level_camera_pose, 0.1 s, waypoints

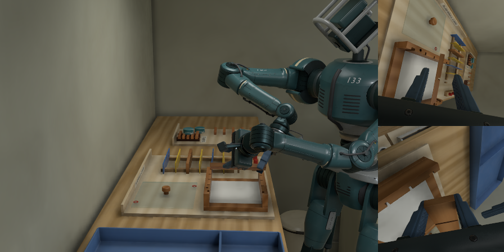R 228 556 1464, -48 75 -46, -10 -56 -82, 44. L 113 497 1400, -39 54 75, 8 -79 61, 42. Base. Camera 702, 0 27 96, 100 2 0
R557639616452575454490444418044 L528624600461554575508421561042 B500500500

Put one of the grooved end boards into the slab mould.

R558639615453574452493443418034 L527628605460551576505418557042
